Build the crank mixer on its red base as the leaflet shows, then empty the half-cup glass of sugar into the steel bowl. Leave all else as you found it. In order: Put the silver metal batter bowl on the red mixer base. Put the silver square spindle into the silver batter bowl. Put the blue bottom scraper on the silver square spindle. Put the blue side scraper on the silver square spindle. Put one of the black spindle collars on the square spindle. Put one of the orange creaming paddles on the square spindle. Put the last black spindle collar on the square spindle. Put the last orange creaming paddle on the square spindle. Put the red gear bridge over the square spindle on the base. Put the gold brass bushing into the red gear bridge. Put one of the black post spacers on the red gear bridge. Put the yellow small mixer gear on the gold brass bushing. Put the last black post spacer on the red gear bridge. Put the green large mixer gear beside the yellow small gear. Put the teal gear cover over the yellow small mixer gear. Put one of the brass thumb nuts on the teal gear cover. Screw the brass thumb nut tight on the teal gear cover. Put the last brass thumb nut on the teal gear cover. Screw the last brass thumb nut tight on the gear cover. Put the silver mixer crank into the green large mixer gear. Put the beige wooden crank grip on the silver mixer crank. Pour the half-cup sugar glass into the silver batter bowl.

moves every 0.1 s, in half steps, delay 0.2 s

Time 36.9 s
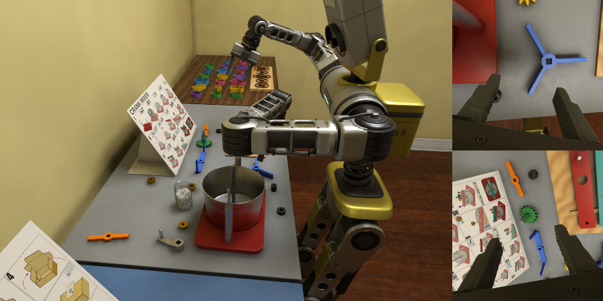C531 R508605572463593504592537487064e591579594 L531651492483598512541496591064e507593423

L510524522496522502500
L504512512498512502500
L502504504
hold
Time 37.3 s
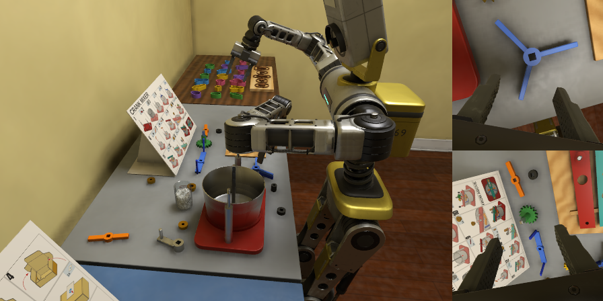C531 R508605572463593504592537487064e591579594 L533657498485598512557499582064e508595428

hold
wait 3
L498498498
hold
hold
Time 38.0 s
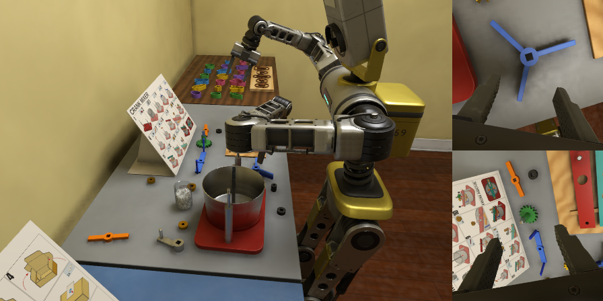C531 R508605572463593504592537487064e591579594 L534658498484598513559499581064e508595428

hold
L500524502500500500465
L500550502
L496558504500498500500
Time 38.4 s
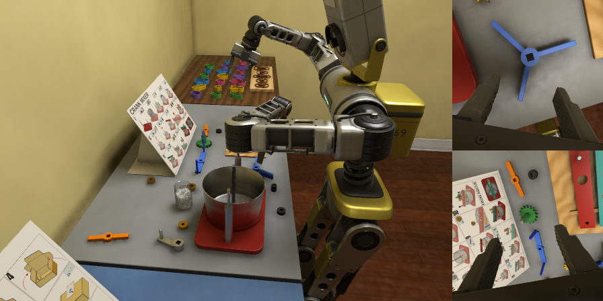C531 R508605572463593504592537487064e591579594 L533658498484598513559499581064e508595428

L492554506
L494544504
L496530504
L498516502
